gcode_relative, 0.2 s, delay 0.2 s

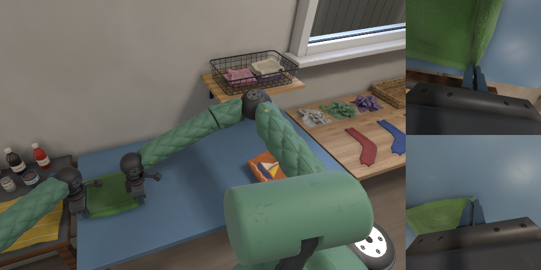R 648 202 815, 0 1 -100, -100 9 0, 5. L 669 418 815, 1 0 -100, -100 8 -1, 6. Base. Camera -73 221 1714, 71 -29 -64, -39 -92 -1

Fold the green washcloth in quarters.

T1 G91 G1 X-21.1 Y1.2 Z-0.4 A0.0 B0.0 C0.0 S7.0
T2 G91 G1 X-20.6 Y0.4 Z0.4 A0.0 B0.0 C0.0 S7.2
